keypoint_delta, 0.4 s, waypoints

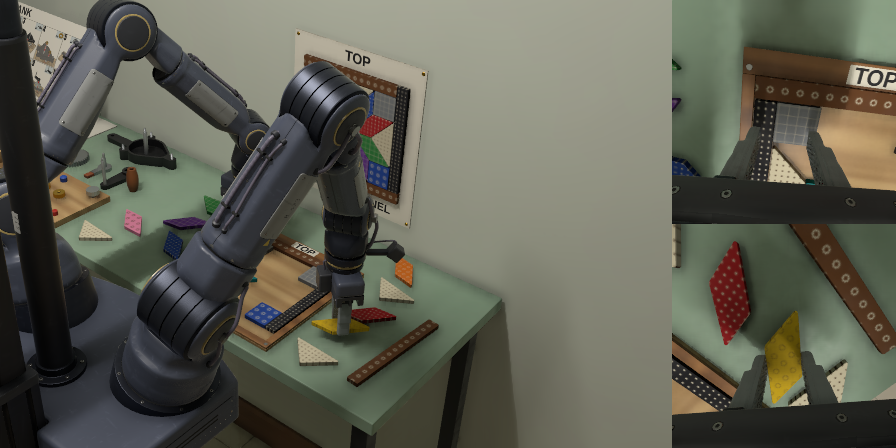R 58 951 1179, 0 100 0, 21 0 -98, 34. L -123 942 1436, 0 100 1, 82 0 -57, 46. Camera 991, 3 54 84, 100 -5 0

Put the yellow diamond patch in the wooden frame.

R440476587475499479527499520 L393492536514500519487500481
